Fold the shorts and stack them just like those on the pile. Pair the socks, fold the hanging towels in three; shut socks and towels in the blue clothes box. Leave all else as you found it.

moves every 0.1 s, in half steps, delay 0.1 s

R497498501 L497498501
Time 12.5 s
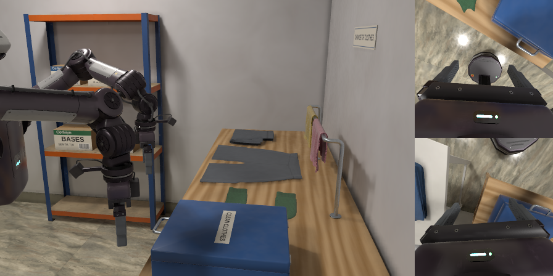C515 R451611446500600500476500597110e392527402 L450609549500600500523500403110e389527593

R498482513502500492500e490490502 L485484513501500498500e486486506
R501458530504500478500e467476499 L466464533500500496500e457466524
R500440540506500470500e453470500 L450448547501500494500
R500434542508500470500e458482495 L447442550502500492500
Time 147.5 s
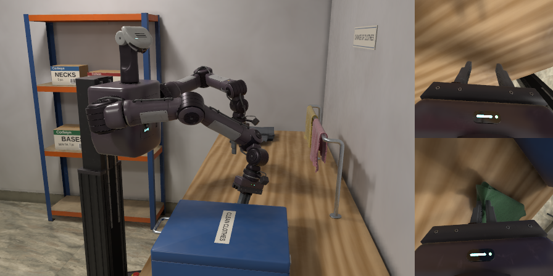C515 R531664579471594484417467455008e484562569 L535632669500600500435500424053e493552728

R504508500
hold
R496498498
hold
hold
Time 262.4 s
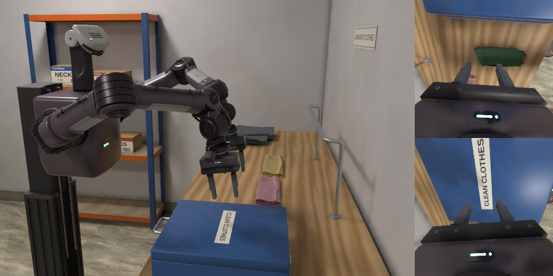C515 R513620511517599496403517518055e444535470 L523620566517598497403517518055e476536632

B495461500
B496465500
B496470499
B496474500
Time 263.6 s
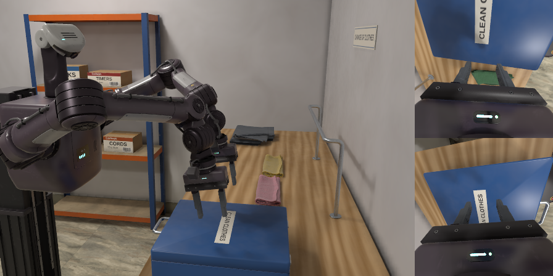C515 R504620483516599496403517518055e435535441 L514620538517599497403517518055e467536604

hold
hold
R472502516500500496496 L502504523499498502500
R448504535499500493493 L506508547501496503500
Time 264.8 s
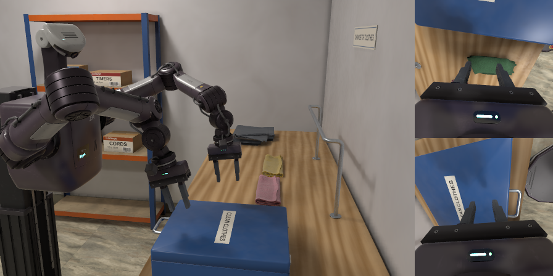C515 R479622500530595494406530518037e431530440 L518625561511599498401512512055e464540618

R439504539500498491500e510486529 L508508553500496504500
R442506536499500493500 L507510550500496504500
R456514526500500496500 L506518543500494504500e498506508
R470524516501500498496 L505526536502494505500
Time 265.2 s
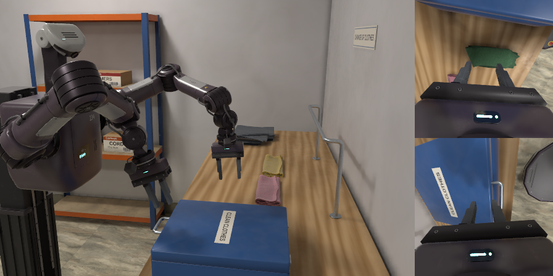C515 R467623508537593493409537517033e434527447 L520627572508600498401509510055e462542624

R477530511 L507528532502492505500
R478530509499500502497 L505528531501492507500
R476530508 L502528532501492507500
R478528509500500500500 L501526530501492507500
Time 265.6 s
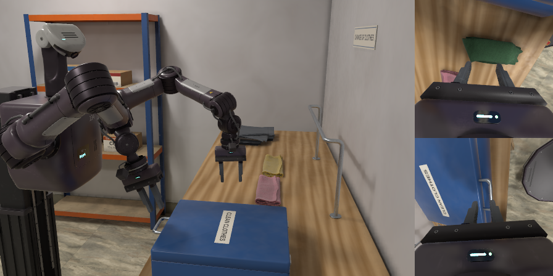C515 R462629511537593493409538517026e438529453 L522633580504600499400504504055e463544625

R486516506 L500514518
R493504501 L497502505502500501500
L496498498
hold
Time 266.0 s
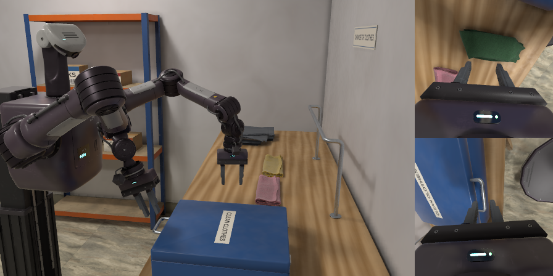C515 R459633513537593493409538517026e441531456 L523637585500600500400500501055e463546625

hold
hold
L501498498
R501500498
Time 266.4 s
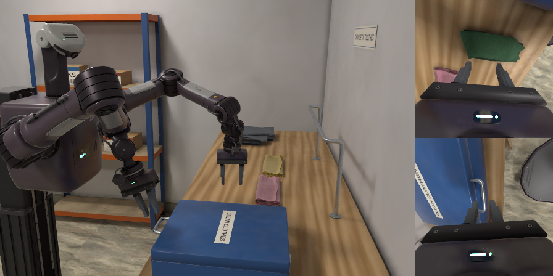C515 R459633513537593493409538517026e441531456 L523637584500600500400500501055e463546625

hold
hold
R496498498
hold
R499504497
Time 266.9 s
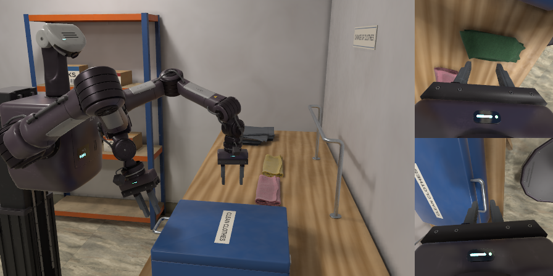C515 R459633513537593493409538517026e441531456 L523637584500600500400500501055e464546624

R504512497
R505518498
R505520498
R505520498
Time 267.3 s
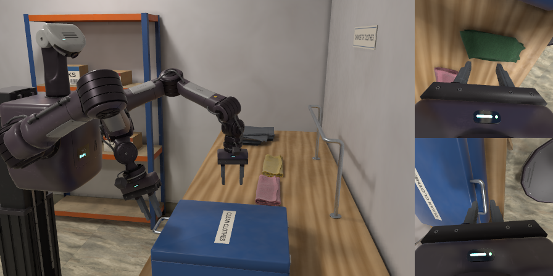C515 R460636512537593493409538517026e442533456 L523637584500600500400500501055e464546625

R506520496
R504520495e505510503
R504520497
R505520498
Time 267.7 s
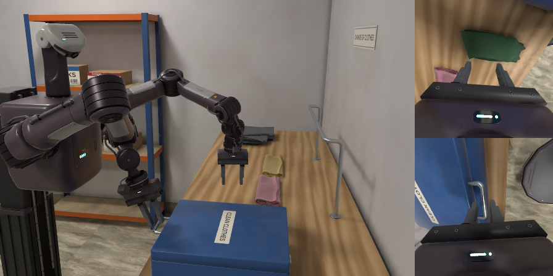C515 R462641512537593493409538517026e443535457 L523637584500600500400500501055e464546625

R506520496
R504514495
hold
R498500499
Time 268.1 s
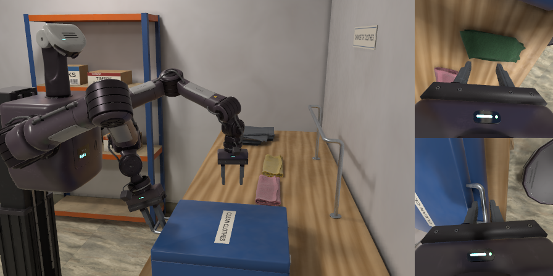C515 R464645512537593493409537517026e445538457 L523637584500600500400500501055e464546625

hold
hold
R498498499500500500495
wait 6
R496500498501500498495
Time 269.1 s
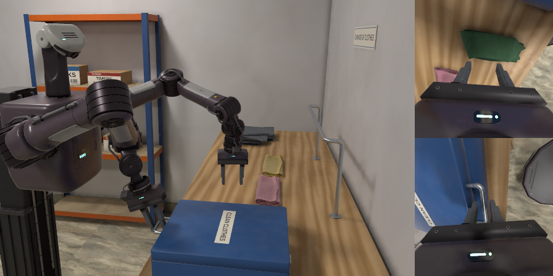C515 R464645512537593493409537517023e445538457 L523637584500600500400500501055e464546625

hold
R498498499500500500495
R498498499
R498498499500500500497
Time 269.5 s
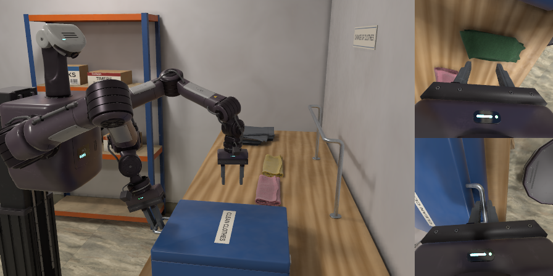C515 R463645512537593493409538517013e445538457 L523637584500600500400500501055e464546625

hold
R496500498500500500497
hold
hold
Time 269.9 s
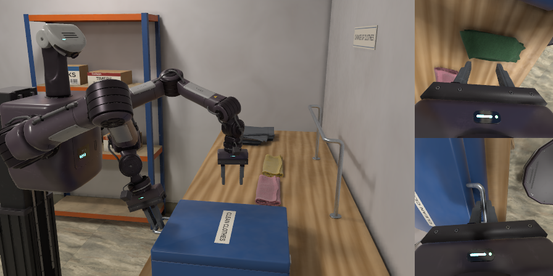C515 R464645512537593493409538516010e445538457 L523637584500600500400500501055e464546625

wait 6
R498496499
R498492499503504499500
R498486499
R498482499
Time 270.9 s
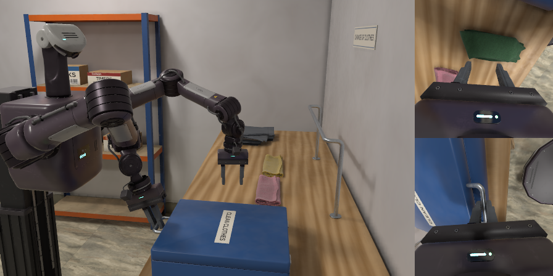C515 R464644512537593493409538517010e445538457 L523637584500600500400500501055e464546625

R499480497499502497500
R499478497
R501472498500502496500
R501468498
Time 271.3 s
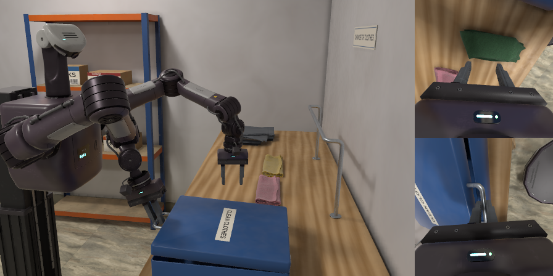C515 R464640512538592493409539517010e443536456 L523637584500600500400500501055e464546625

R504464497500502496500
R504460497500502496500e482476496
R506456496498504495500
R506454496499502493500
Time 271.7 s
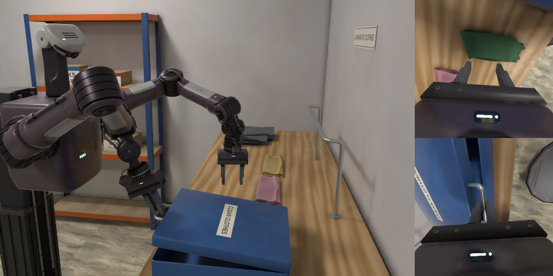C515 R465632512541591493410541516010e440531454 L523637584500600500400500501055e464546625

R509450495499502493500e471464495
R512452494501502494500e464456500
R507468495e475470501
R502488496e492490503
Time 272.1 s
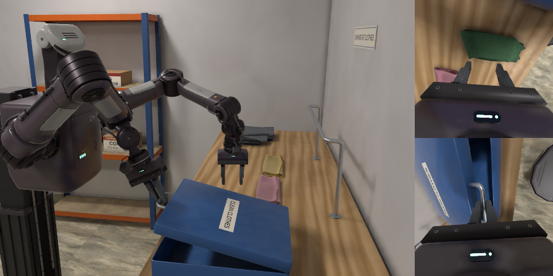C515 R467622511545589493412545516010e434523453 L523637584500600500400500501055e464546625

Re502500505
hold
R502496496499504497500
R509474495498504495500
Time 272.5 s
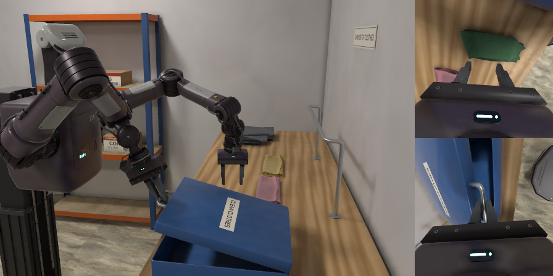C515 R467621511545589493412545516010e432521453 L523637584500600500400500501055e464546624

R517452493497504492500
R521444493497504492500e473476496
R523444493499502493500e461464503
R526442493500502491505e462466501
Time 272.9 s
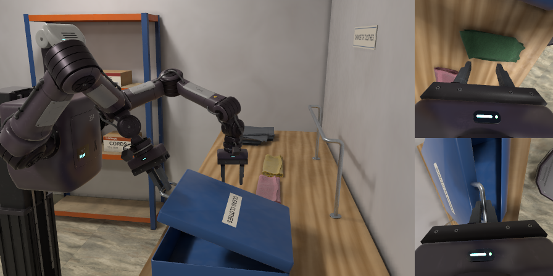C515 R471612511548587490414549516010e428518453 L523637584500600500400500501055e464546624

R527442491500504491500e472480498
R529446492499504493500e480488495
R529446490497502492500
R531446491498502490500
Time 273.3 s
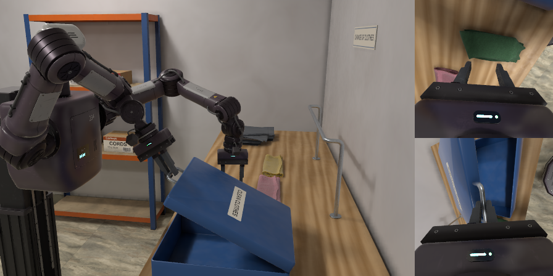C515 R477600510552585490417553516010e421512452 L523637584500600500400500501055e464546624

R533448492500502491500
R534450490499502493500
R536450491499502493500
R537452489500504491500e490492506
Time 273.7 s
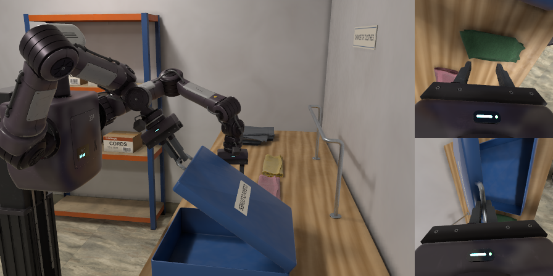C515 R484589508557582489420558514010e417510451 L523637584500600500400500501055e464546624

R537452489500502491500
R538454490499502493500
R539456488499502493500
R541456489500502491500
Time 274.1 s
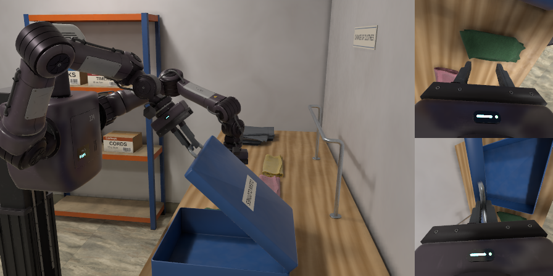C515 R493579507561579488423562514010e415509451 L523637584500600500400500501055e464546624

R542458487500502491500
R542460487499502493500
R542462487497504492500e504494520
R544462488497504492500e506494521
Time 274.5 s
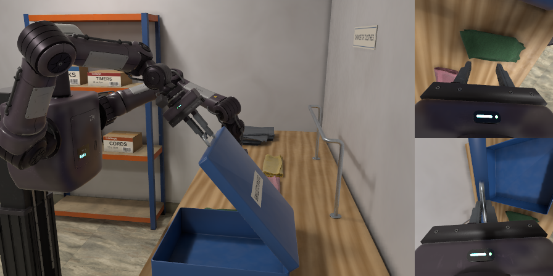C515 R503570505565575488426566514010e416509452 L523637584500600500400500501055e464546624

R546464487499502493500e510498516
R546466487500502491500
R542470487500502491500
R525480490
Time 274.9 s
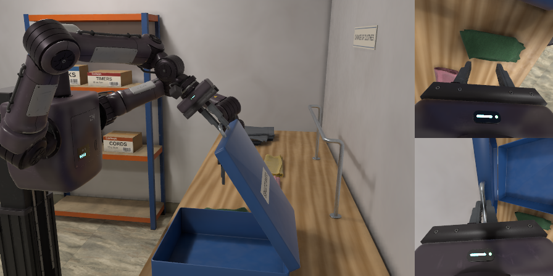C515 R513562503569571487430570513010e417508456 L523637584500600500400500501055e464546625

R508492493
hold
hold
R494498495
R491498496 B502500500
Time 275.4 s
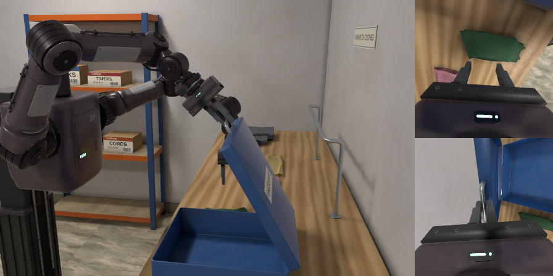C515 R516561503570571487431571513010e417508457 L523637584500600500400500501055e464546625

R487498496 B504500500
R481498498 B507500500
R477498498 B509500500
R473498500 B511500500
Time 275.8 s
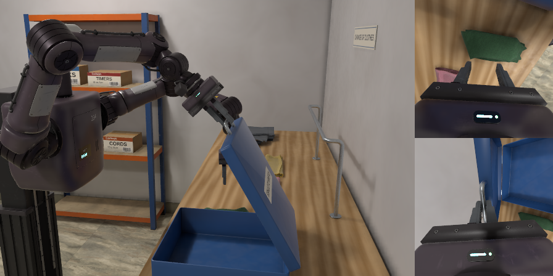C515 R516561503570571487431571513010e418508456 L525637584500600500400500501055e465546624

R469498500 B513500500
R467498499 B514500500
R467498499 B515500500
R466498501 B515500500
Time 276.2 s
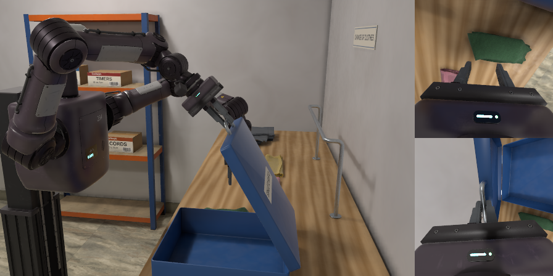C515 R516561503570570487431571513010e422507453 L530637583500600500400500501055e471546623

R467498499e489494504 B514500500
R471498499 B512500500
R471500499 B511500500
R476500499 B509500500
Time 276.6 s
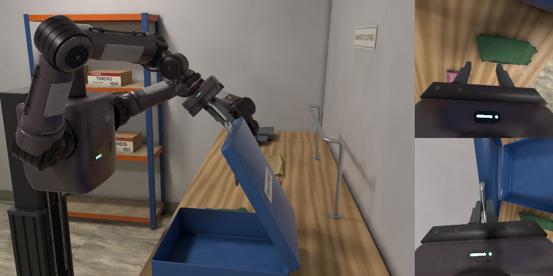C515 R516561503570570487431571513010e425506451 L536637582500600500400500501055e477546622

R483498498 B506500500
R488498497 B503500500
hold
hold
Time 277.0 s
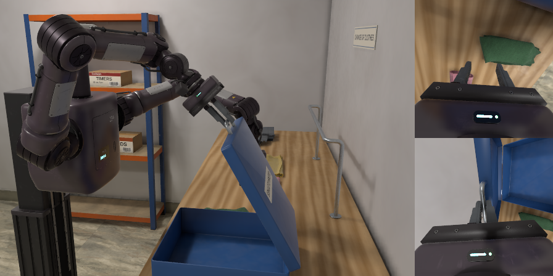C515 R516561503570571487431571513010e426506450 L539637581500600500400500501055e480546622

R515488496501500498500
R534480494500500496500
R544476492499500493500
R546476491499500493500
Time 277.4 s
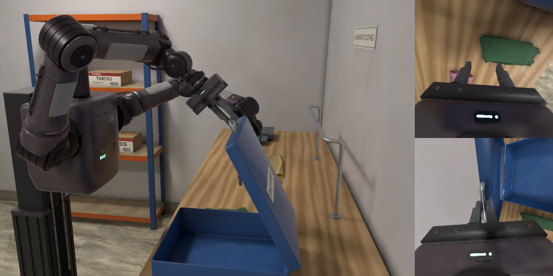C515 R520559502570570487431572512010e428506451 L539637581500600500400500501055e480546622

R546478491499500493500
R546480491500502491500
R549480490e518504518
R549482490501500494500e519504520
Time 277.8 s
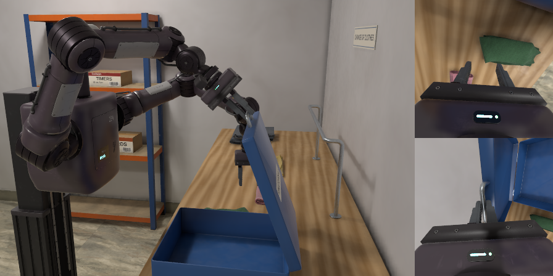C515 R531554500574566486435575512010e431507454 L539637581500600500400500501055e480546622

R549484490500500491500
R548486492500500491500
R549486490499500493500
R549488490499502493500
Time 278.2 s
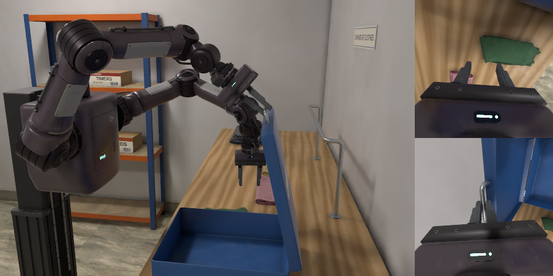C515 R543551499577563486438578511010e435508457 L539637581500600500400500501055e479546622

R551490491499502493500
R551492491499500493500
R548494492499500493500
R544494492499500493500e524514523
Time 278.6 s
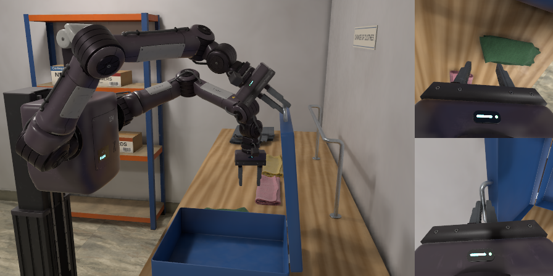C515 R555549497579559485442581511010e441511461 L539637581500600500400500501055e479546622

R527496495e516508517
hold
hold
hold
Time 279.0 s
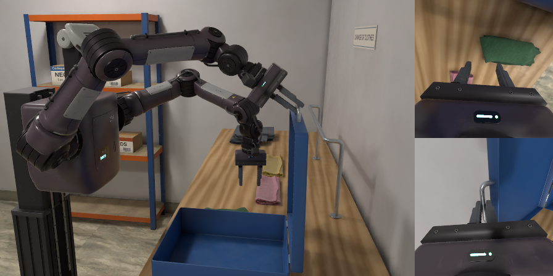C515 R562549495581557485444582510010e443512463 L539637581500600500400500501055e479546622

Re511512496
R497496501e523524485
Re532534480
Re533538478
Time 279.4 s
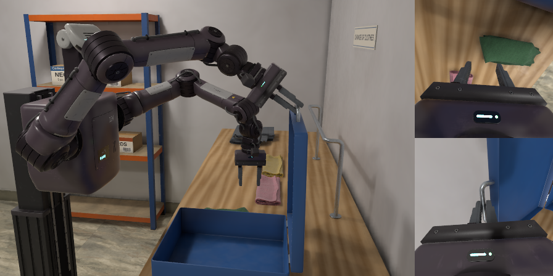C515 R561549495581557484444582510010e445514462 L539637581500600500400500501055e479546622

Re532542480
Re533542483
Re531542486
Re529544490
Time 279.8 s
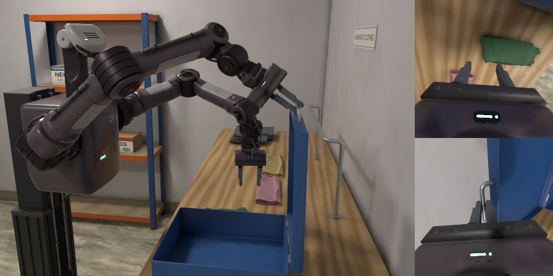C515 R562549495581557484444582510010e451522457 L539637581500600500400500501055e479546622

Re529546492
Re529546496
R499496502
R503496504501498498500
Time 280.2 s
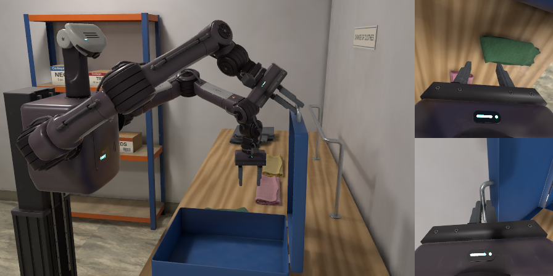C515 R562549495581557484444582510010e457531455 L539637581500600500400500501055e479546622

R505496504
R507496503502498496500
R509496504
R507496503
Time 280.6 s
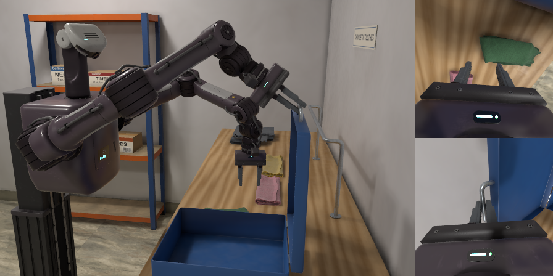C515 R563549495581556485445583510010e458532456 L539637581500600500400500501055e479546622

R507496503499498497500
R507496503
R507496503
R507496503499500497500
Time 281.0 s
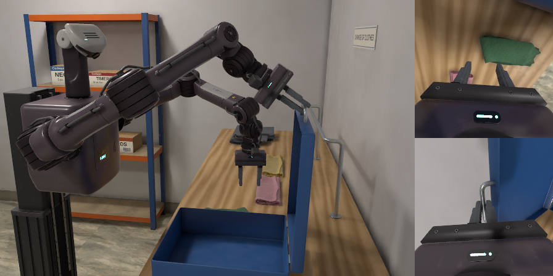C515 R566549495582555485446583510010e458532456 L539637581500600500400500501055e479546622

R507496503500500496500
R507496503
R507496503
R507496503
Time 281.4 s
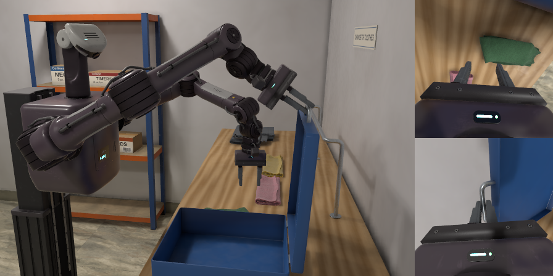C515 R568549494583554484447584510010e459533457 L539637581500600500400500501055e479546622

R507496503
R507496503500498496500
R507496503
R493496501500500500500
